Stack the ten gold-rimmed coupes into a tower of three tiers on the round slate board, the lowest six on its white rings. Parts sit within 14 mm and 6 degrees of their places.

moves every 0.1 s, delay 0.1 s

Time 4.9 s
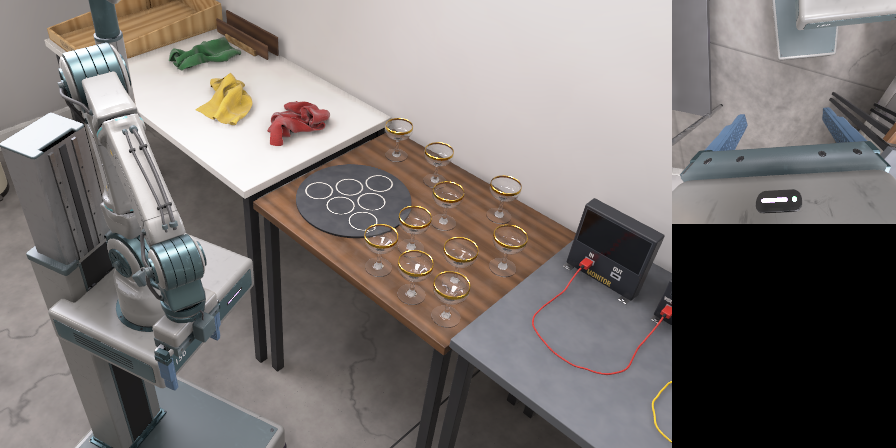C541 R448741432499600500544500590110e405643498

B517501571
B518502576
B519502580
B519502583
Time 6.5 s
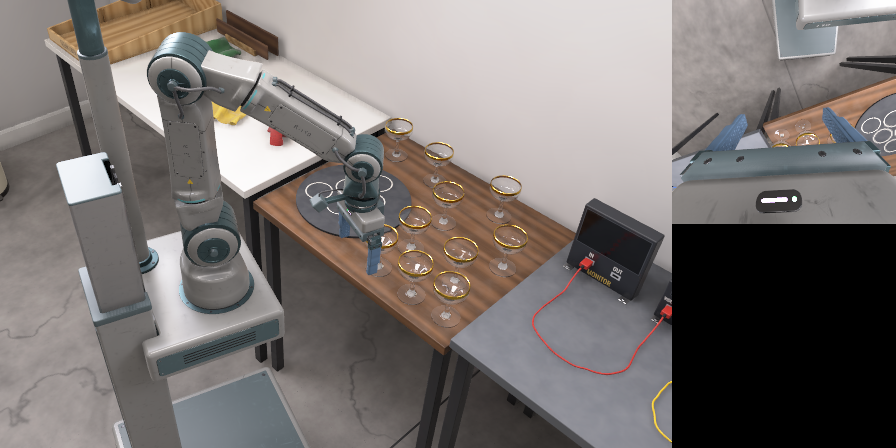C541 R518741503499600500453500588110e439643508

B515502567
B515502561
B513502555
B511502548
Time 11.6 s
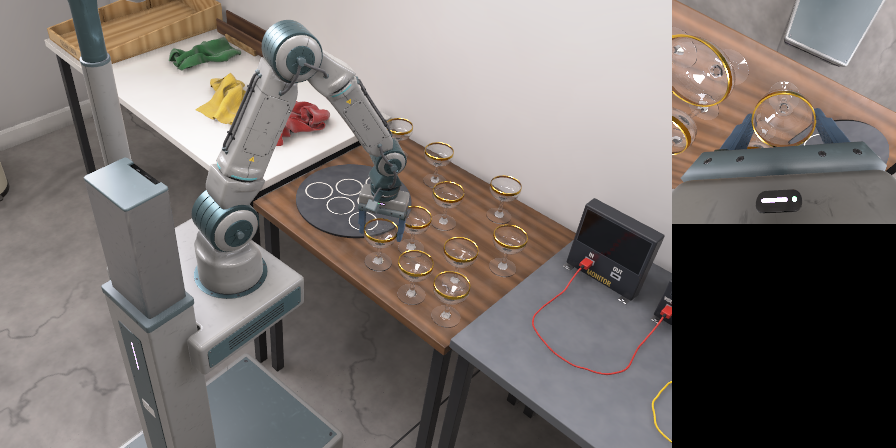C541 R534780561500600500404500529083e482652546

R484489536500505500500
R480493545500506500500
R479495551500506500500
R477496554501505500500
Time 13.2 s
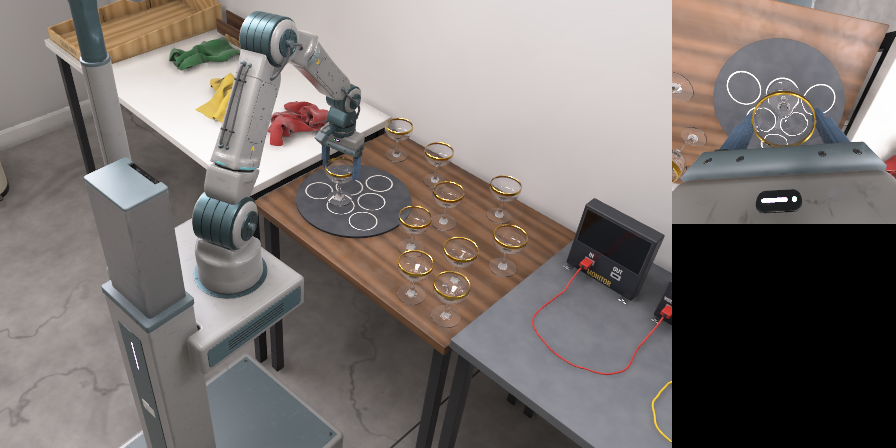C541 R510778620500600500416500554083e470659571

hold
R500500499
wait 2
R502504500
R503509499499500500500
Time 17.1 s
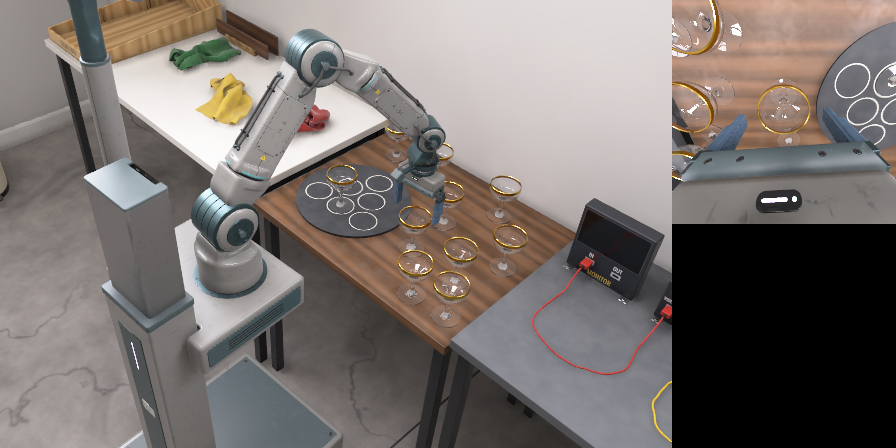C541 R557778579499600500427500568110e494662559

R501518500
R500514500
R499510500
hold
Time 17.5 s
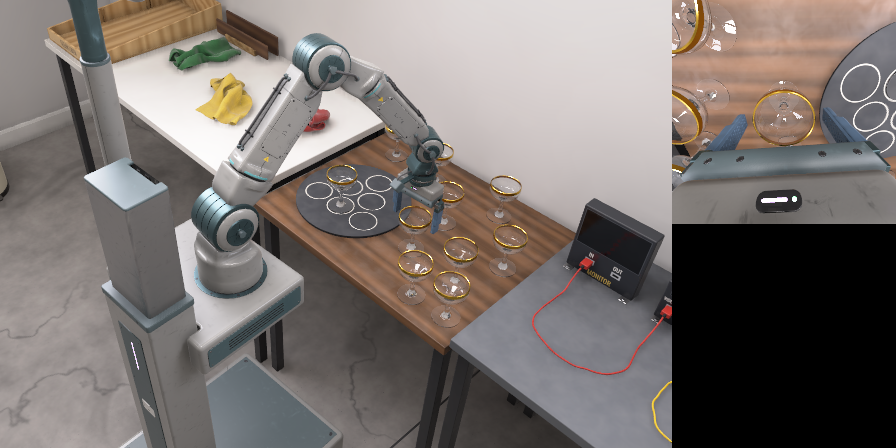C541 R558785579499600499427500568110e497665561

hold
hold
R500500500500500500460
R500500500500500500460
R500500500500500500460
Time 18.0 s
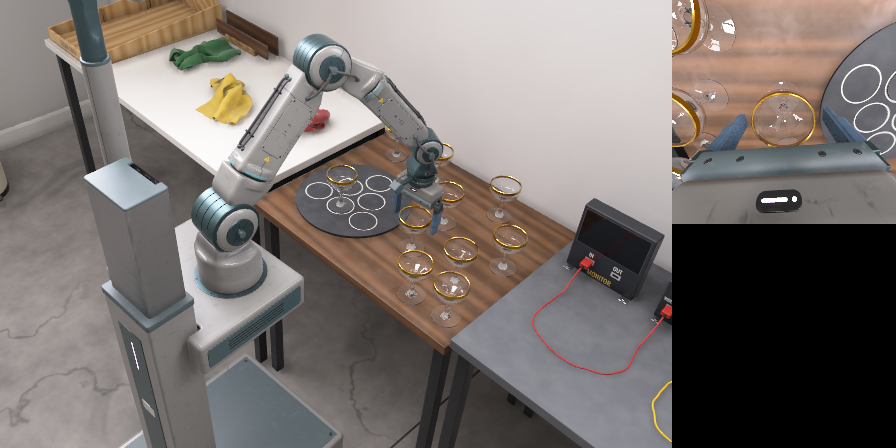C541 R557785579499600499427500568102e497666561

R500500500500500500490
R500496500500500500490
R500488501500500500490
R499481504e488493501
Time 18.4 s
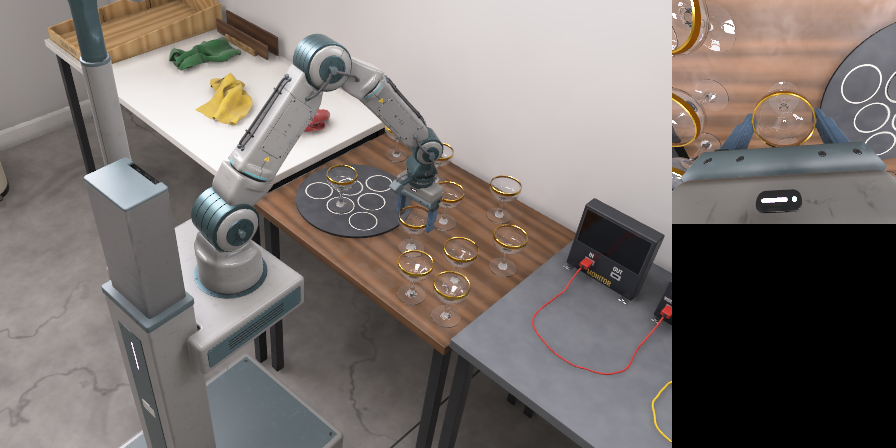C541 R557785579499600499427500568083e497666561

R496477509500501500500e485492502
R491478518
R486481527500502500500
R482485536500503500500
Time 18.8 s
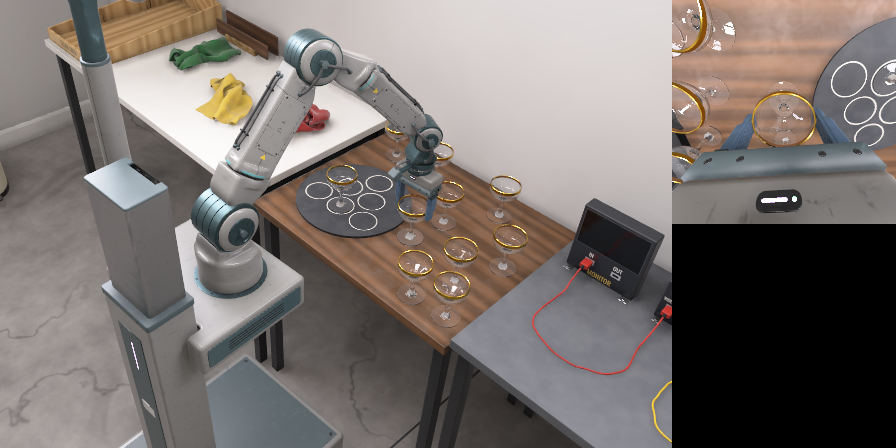C541 R556777583499600499427500569083e492663561

R479490543500503500500
R476492546500503500500
R475494548500503500500
R475496549
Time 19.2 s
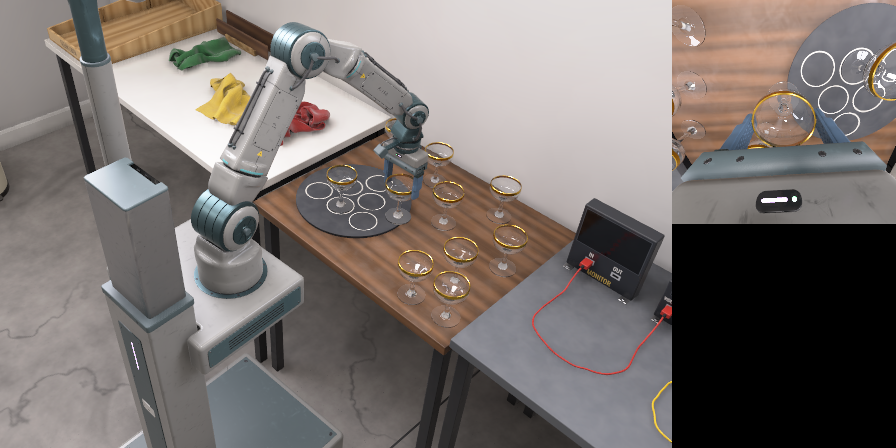C541 R548772599499600499430500572083e485662566

R475499547500502500500
R478503543500503500500
R481507537501503500500
R486513527500503500500
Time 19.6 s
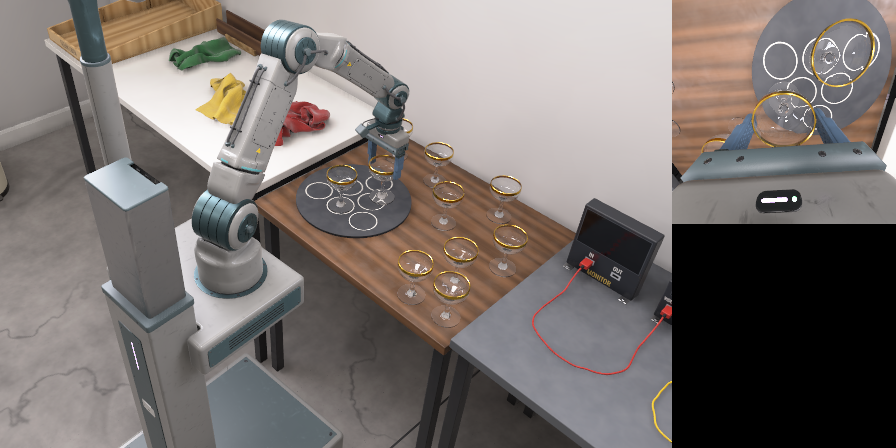C541 R538772618500600499433501574083e480664574

R492515515500502500500
R497513505
R500508501
hold
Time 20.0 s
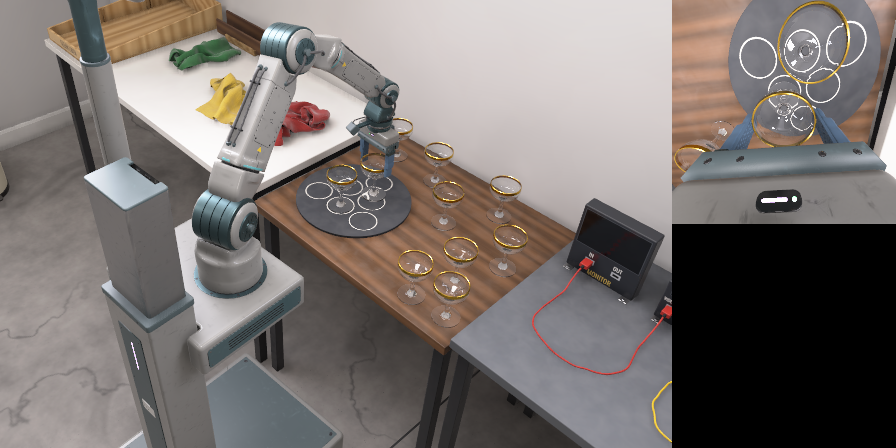C541 R534777625500600499435501576083e480668579

hold
hold
hold
hold
R499505499
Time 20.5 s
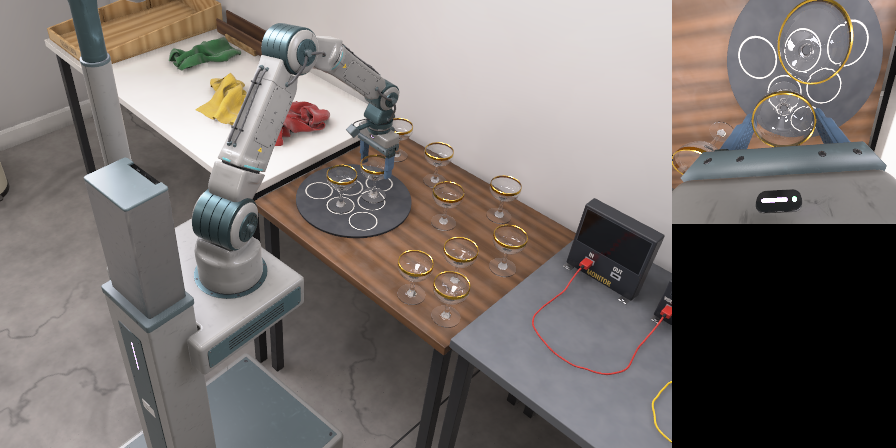C541 R534778625500600499435501576083e480668580

R497510499
R497512499
R498509499
R499506499
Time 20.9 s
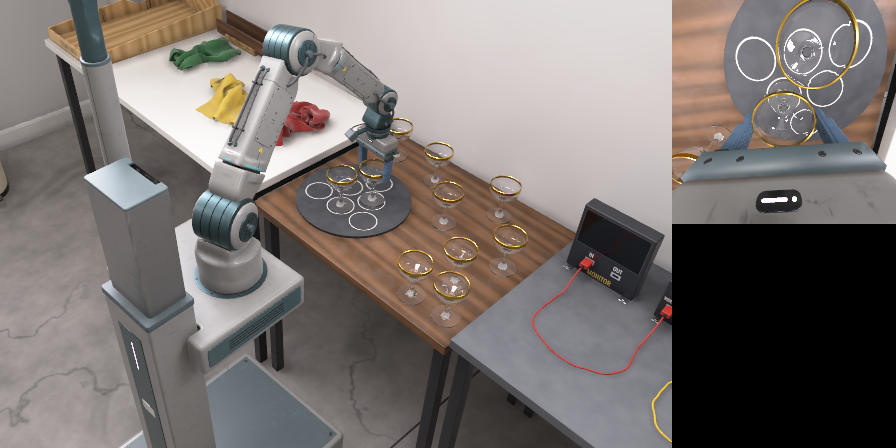C541 R533782625500600499435501576083e480669581

R500504500500500500527
hold
hold
hold
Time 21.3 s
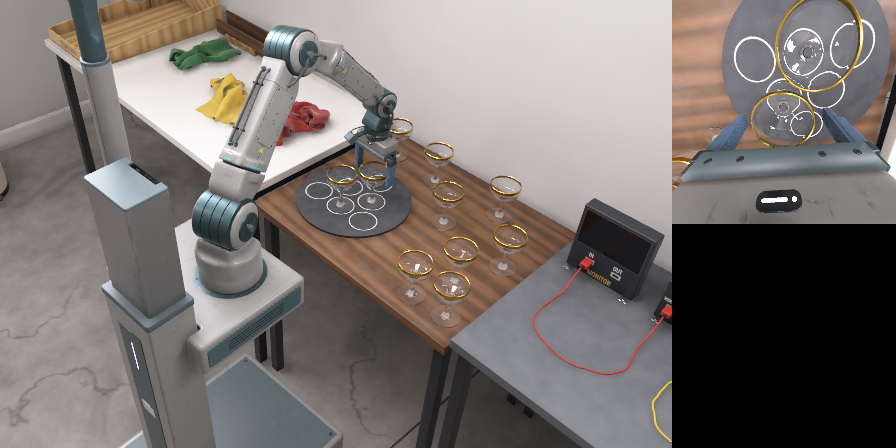C541 R533784625500600499435501576110e481670581

R500498500
R500487499
R501475501
R504469510502498498500
R508471522503496497500
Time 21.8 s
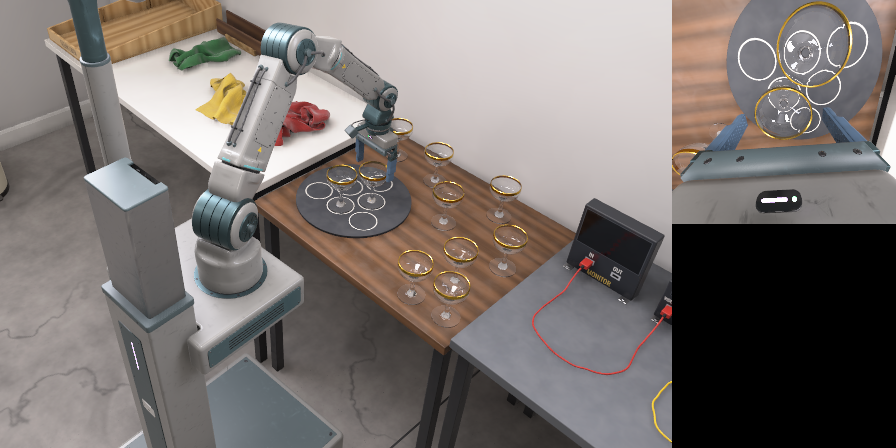C541 R534777625500600499435501576110e480668580

R513476538505492495500
R518481550506490494500
R521491557507489493500
R522500560508489493500
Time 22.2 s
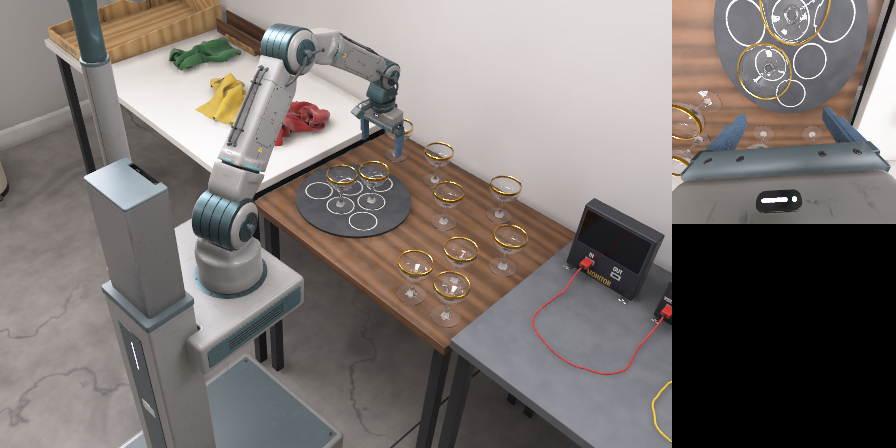C541 R539768641507600506427501568110e480669581

R521504560508489493500
R522503560509489494500
R522503560509489494500
R522504558510489494500
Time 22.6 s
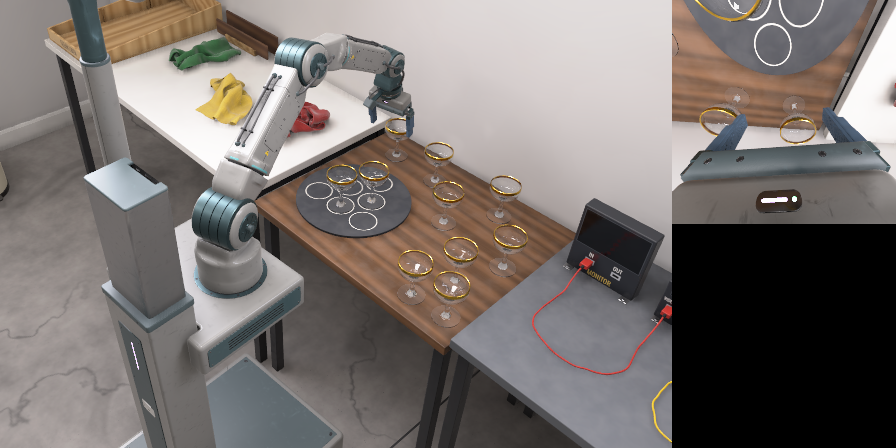C541 R548769666513597519417501556110e486681590

R518508552510489494500
R515511542510490495500
R511514527508492496500
R506515514506494497500
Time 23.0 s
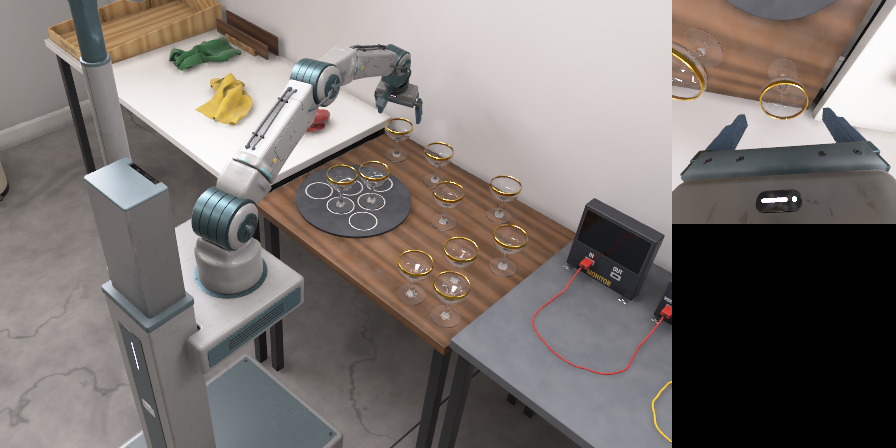C541 R555772685516593533410501543110e493697597

R502511505504496498500
R501507501
hold
hold
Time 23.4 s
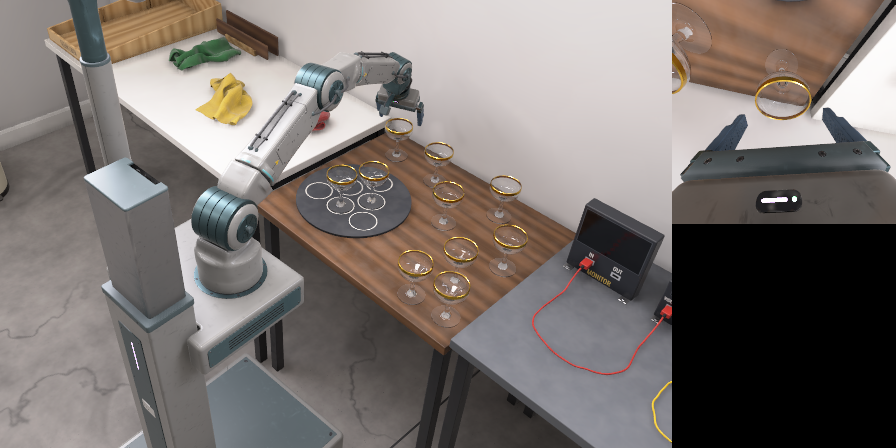C541 R556776687517591538408501539110e495700597

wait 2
R499507500
R499515500
R500520500
R501517501e499509505
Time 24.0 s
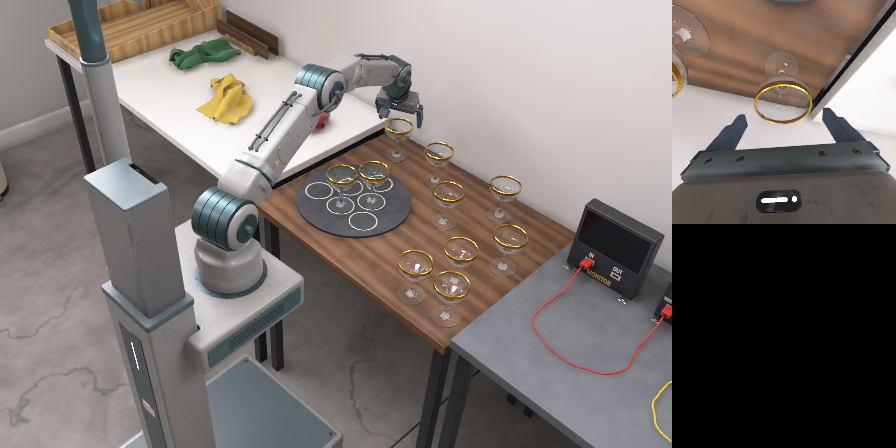C541 R555779687517591537408501539110e495701598

R500513500
R499509500
R500505499
hold
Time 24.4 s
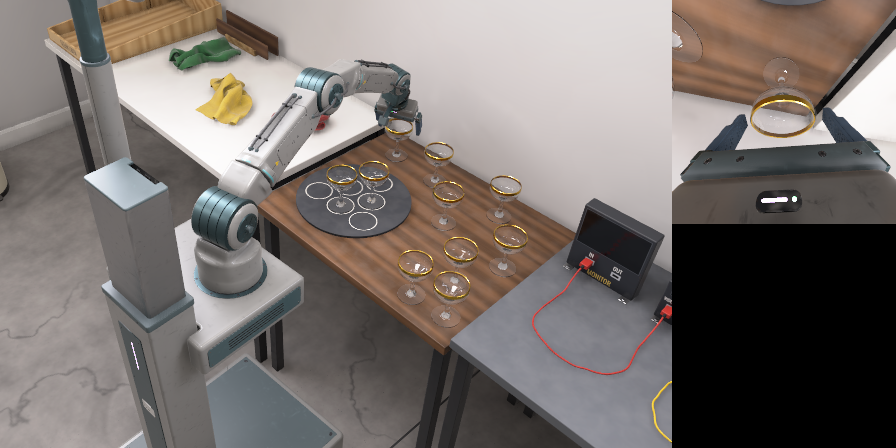C541 R555785688517591537408501539110e495704599

R500500500
R500499500500500500460
R500499500500500500460
R500500500500500500460
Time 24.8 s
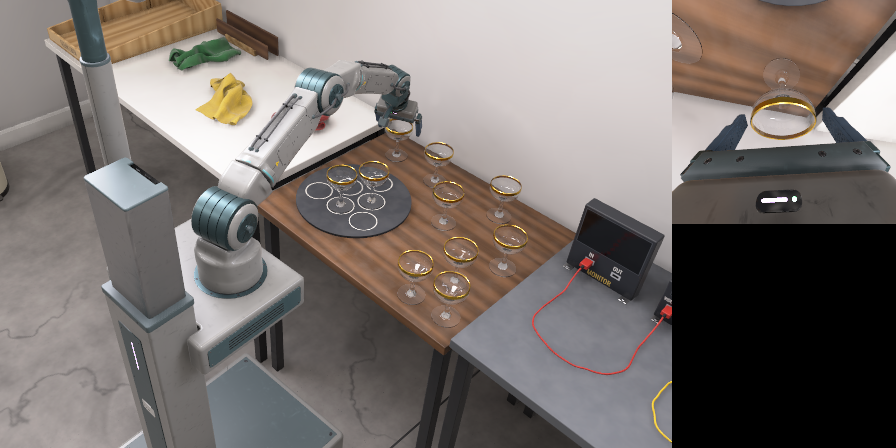C541 R556785687517591538408501539108e495704599

R500500500500500500460
R500499500500500500490
R500492500500500500490
R499484499500500500490
R495477495500498500500
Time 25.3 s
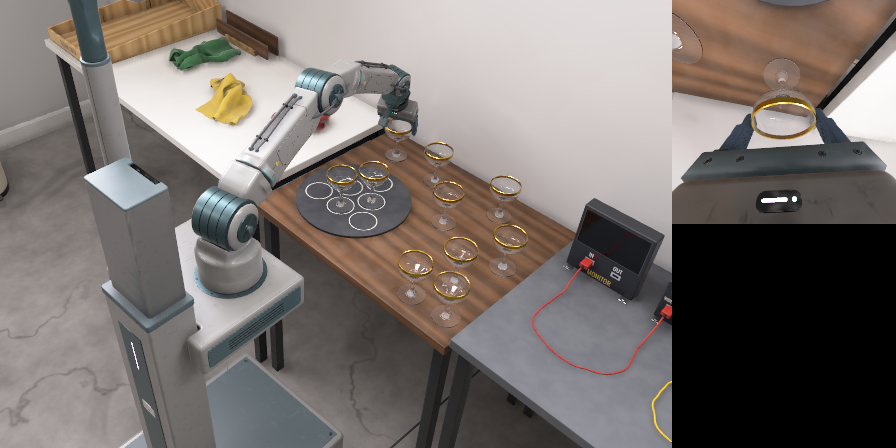C541 R555785687516591537408501539084e495704599

R490476489500494500500
R481479478500491500500
R473482469500488500500
R464486461500486500500
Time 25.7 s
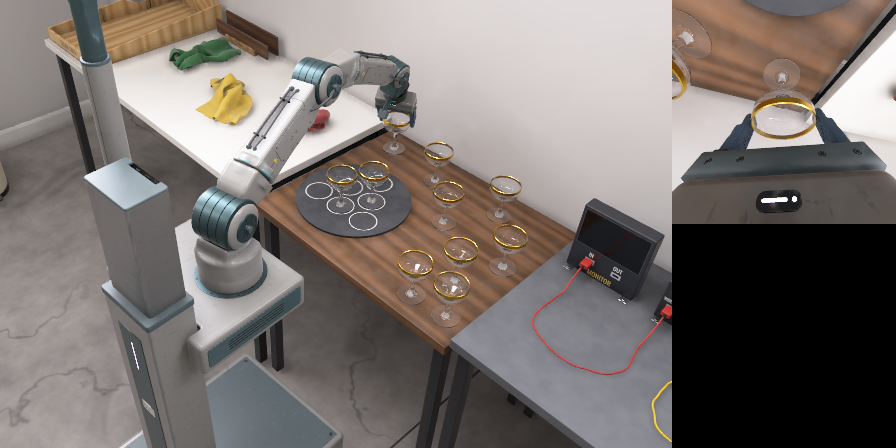C541 R552776683514591539405501532084e494693594

R461488456500486501500
R459492454499486501500
R460494454499486500500
R460498456499486500500
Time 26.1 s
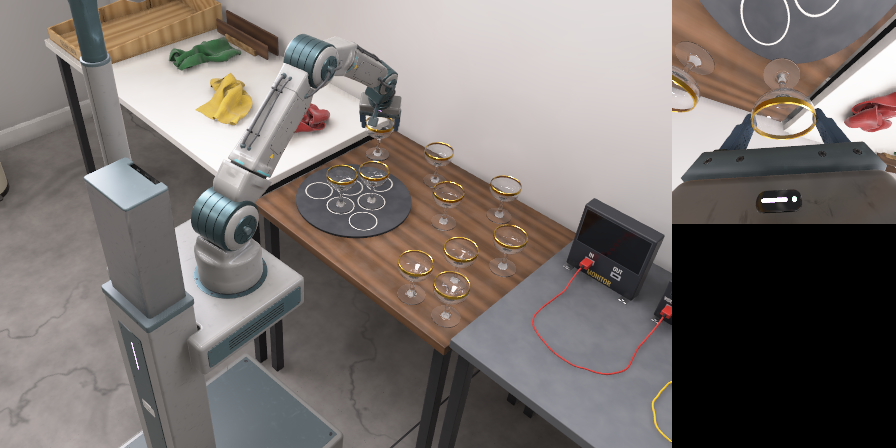C541 R537771666506591541401500514084e490674580

R462501457500487501500
R467506463500487501500
R474511470500487500500
R484515482499489500500
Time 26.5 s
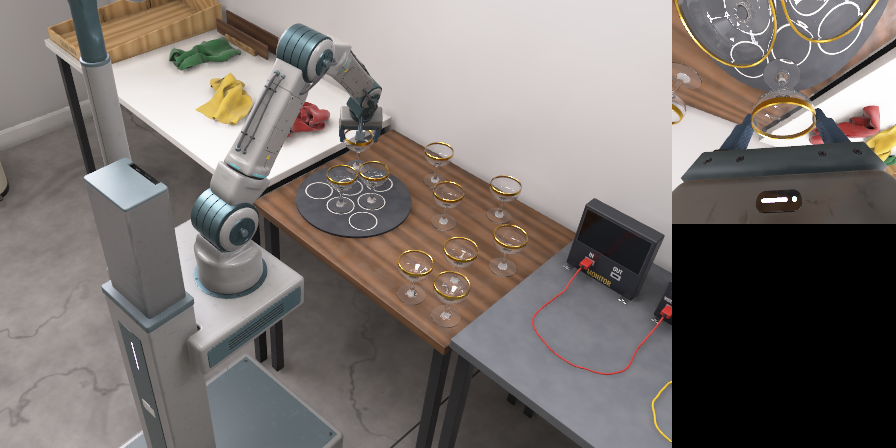C541 R521772649498591541400500495084e489663566

R493515491499492501500
R498511498500495501500
R500506500
hold
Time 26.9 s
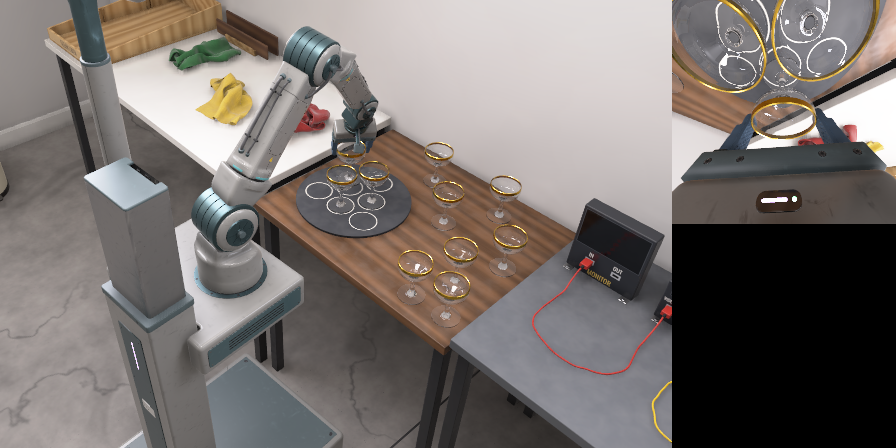C541 R517778645492591540402499483084e493664563

hold
hold
hold
R500505498
R500510497
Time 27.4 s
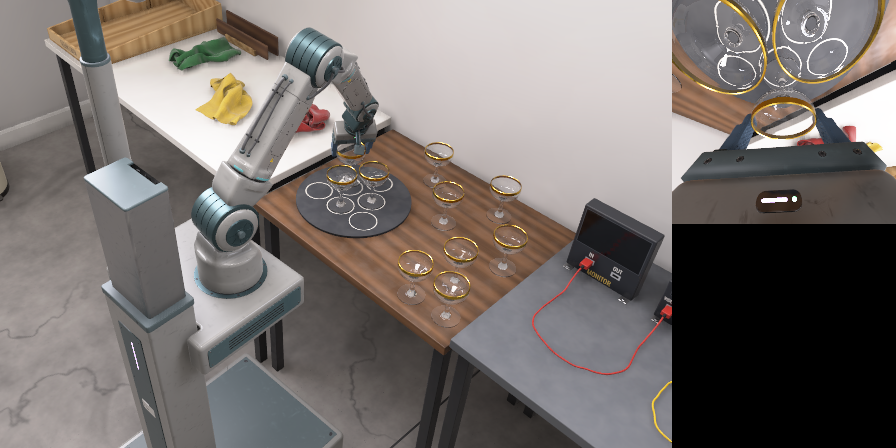C541 R517778645492591540402500482084e493665563

R500512497
R501509498
R500506499
R500504500500500500526
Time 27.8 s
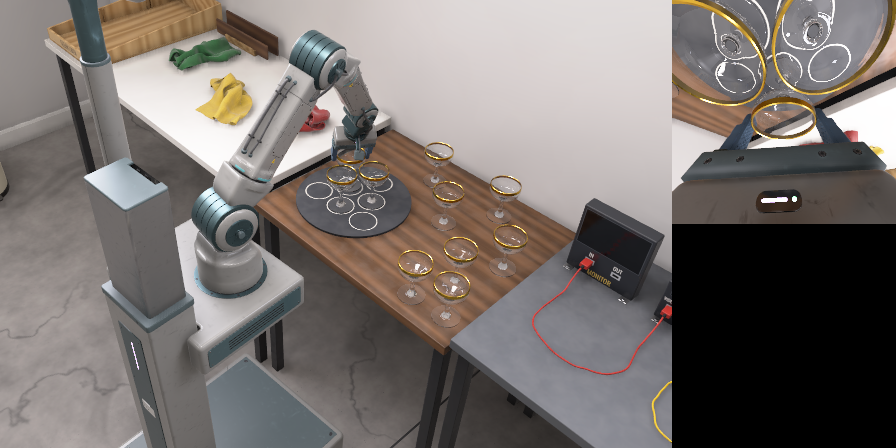C541 R517782644492591540402500482084e495666564

hold
hold
hold
R500498499
R500490500
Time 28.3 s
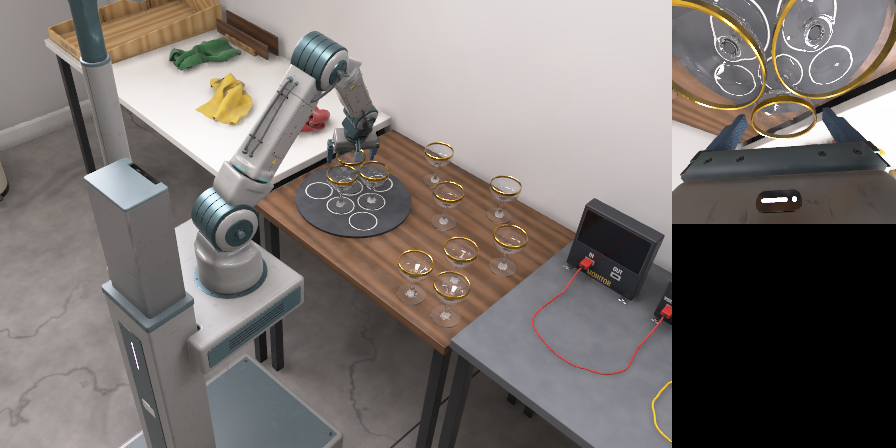C541 R517783644492591540402500482110e496667564

R501480500500501500500
R505475501499503500500
R511476502498506500500
R521483504497511500500
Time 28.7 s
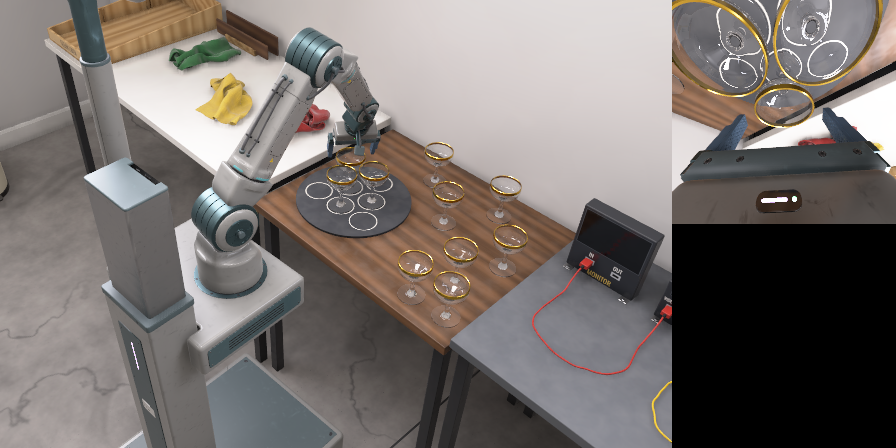C541 R518777644493591540401500484110e493664563

R531488505497514499500
R542494507496516500500
R550497509496516500500e503514521
R556498510496516500500
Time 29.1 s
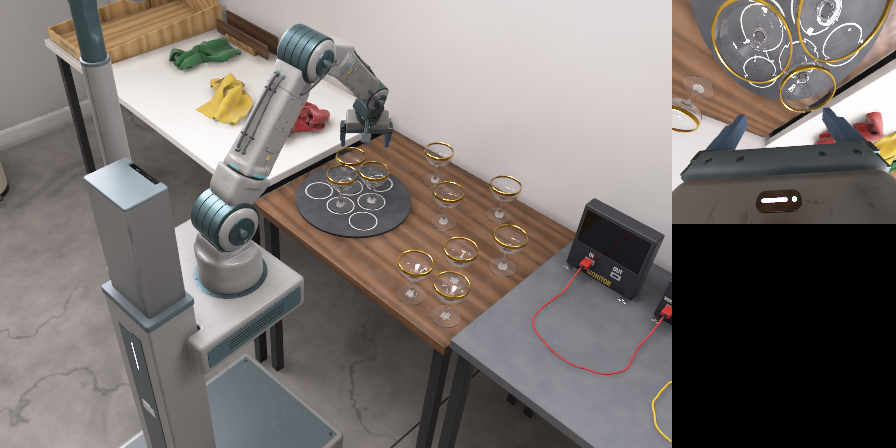C541 R529771646500593537400500502110e490664566

R559498510496516500500
R561498510496516501500
R561498510497516501500
R560499510497516500500
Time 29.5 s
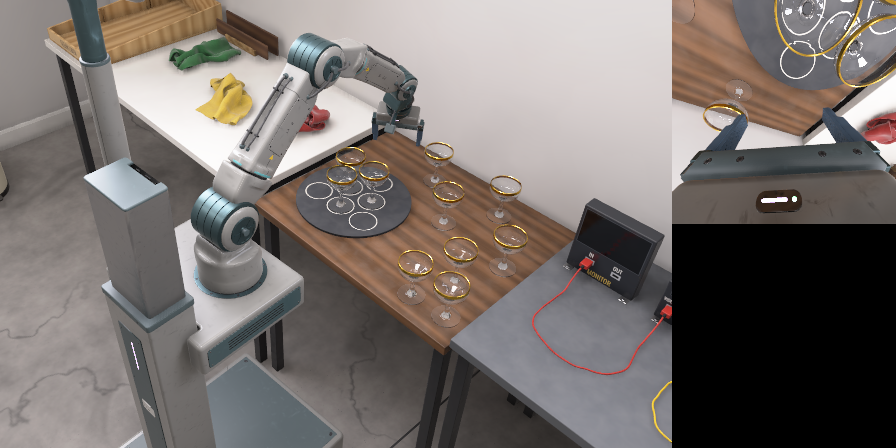C541 R553770650507595530403500524110e495674576

R559500510497516500500
R551505509497516501500
R541510507497516502500
R524513504498513501500
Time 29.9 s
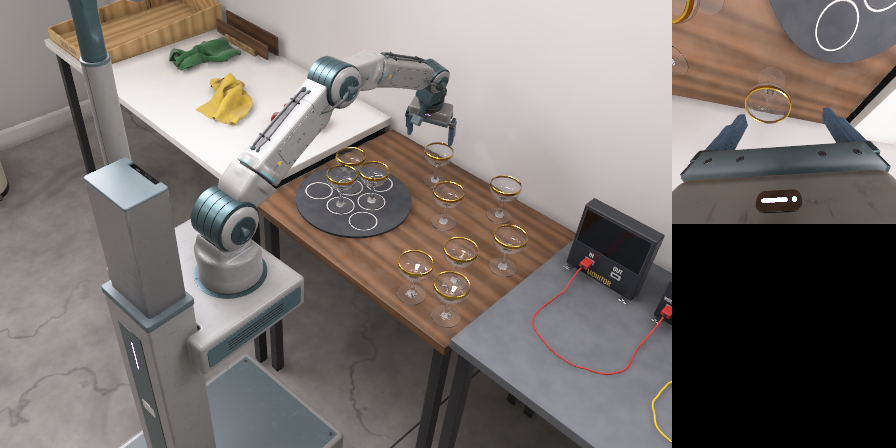C541 R576771654512597523411500545110e505692584

R511514502498509500500
R503510501499505500500
R501505500
R501503500
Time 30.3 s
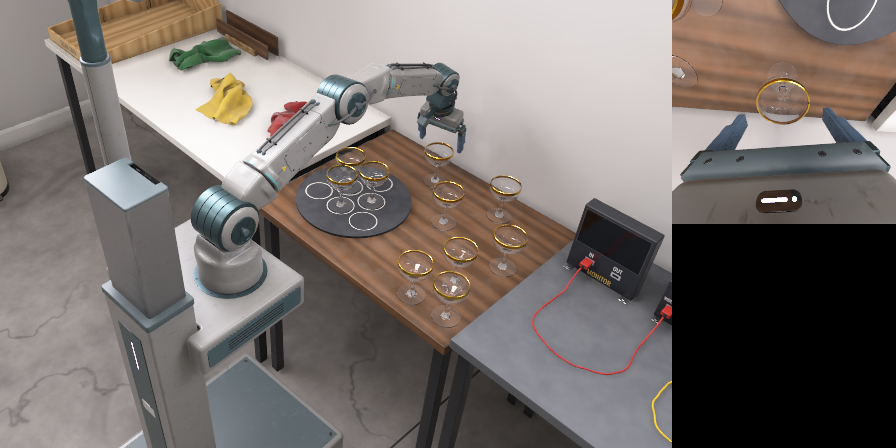C541 R582776655513597518418501558110e509703588

hold
hold
hold
hold
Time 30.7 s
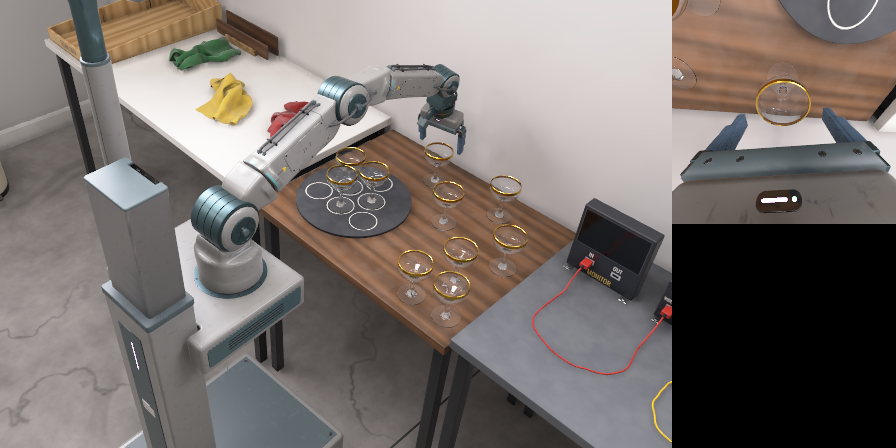C541 R582777655513597518418500558110e509703588

R499507499
R499514499
R499519500
R500517501
R499514500
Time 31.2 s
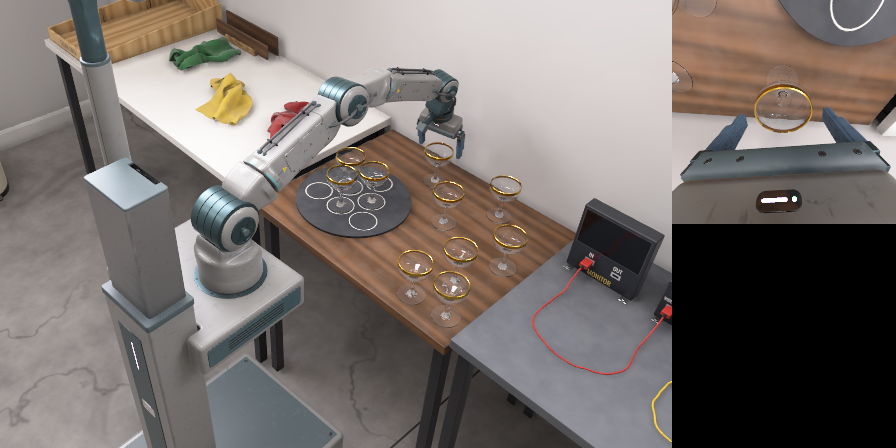C541 R582781655513597518418500558110e509704588

R499509499
R500505500
hold
hold
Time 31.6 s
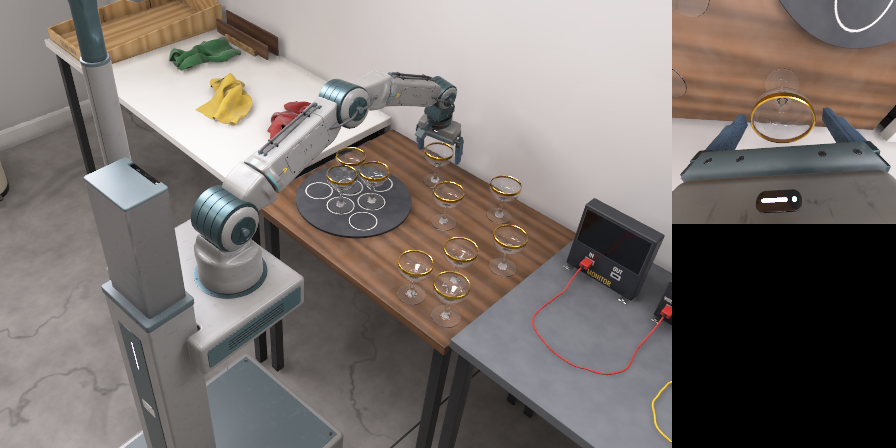C541 R582785655513597518418500558110e509706589

R500499499500500500460
R500499499500500500460
R500500500500500500460
R500500500500500500490
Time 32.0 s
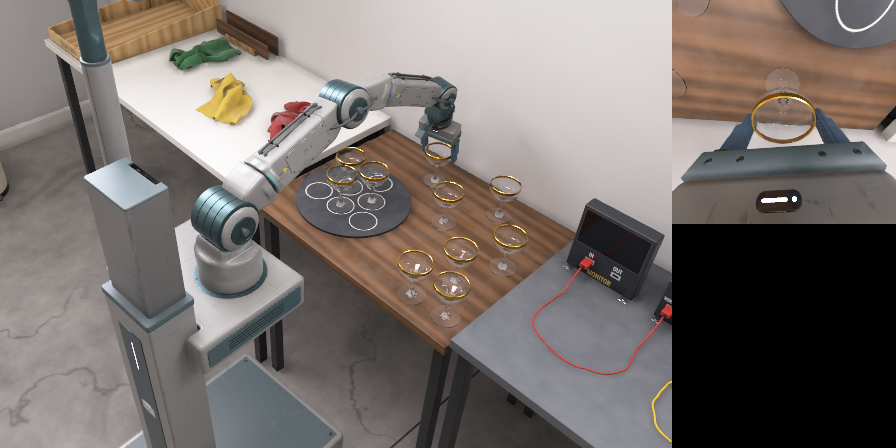C541 R582785654513597518418500558083e509706589

R500499500500500500490
R500492500500500500490
R498484500
R493477499500501499500
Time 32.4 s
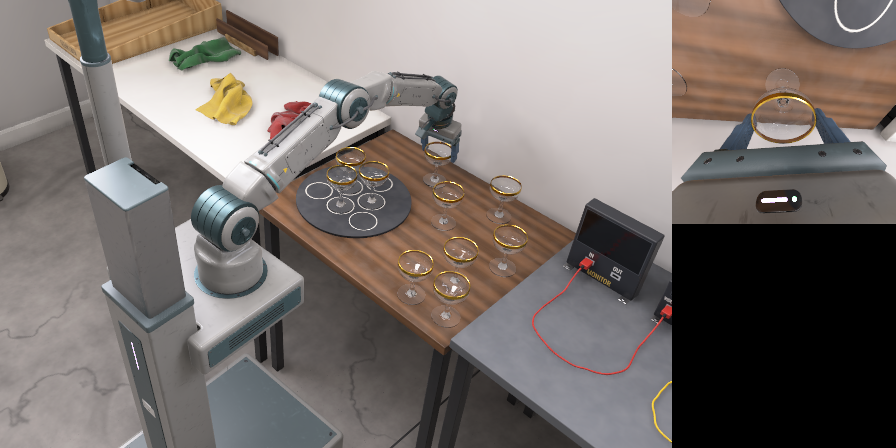C541 R582784655513597518418500558083e509706589

R485477497500502499500
R474478496500504500500
R463482494500505500500
R454486493500505500500
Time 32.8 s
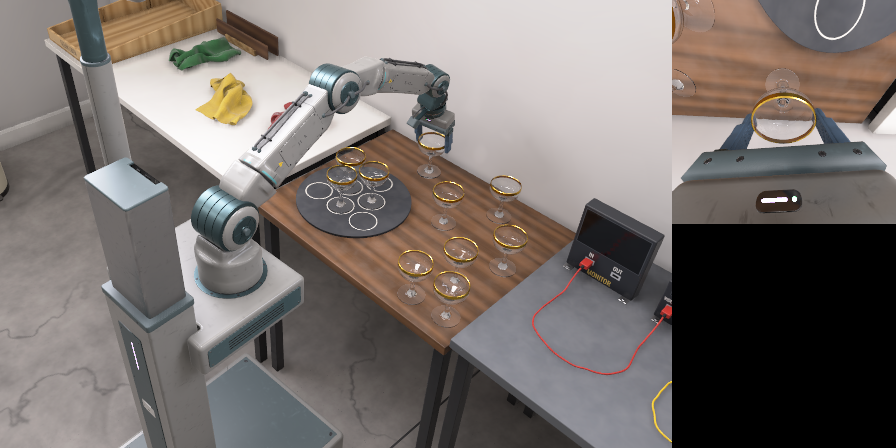C541 R575775653514597518421501561083e504695588

R449489492500505500500
R448493492500506501500
R450497492499506501500
R455504493499505500500
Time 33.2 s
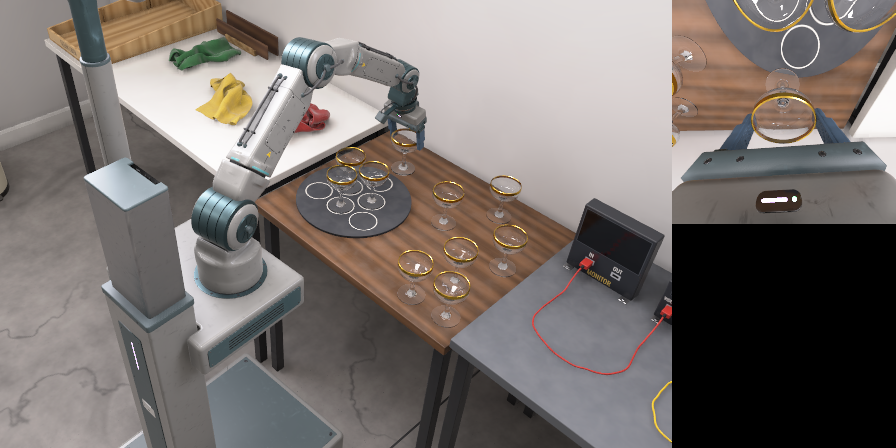C541 R555772650516597517426500567083e490679585

R463509494500505500500
R476514496500504500500
R490514498500503500500
R498511499
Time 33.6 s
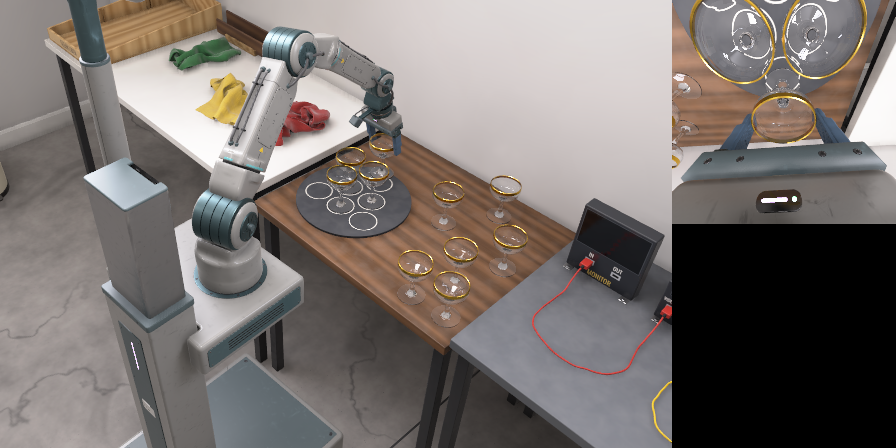C541 R541776648517597516430501571083e480672585

R500506500500501501500
hold
hold
hold
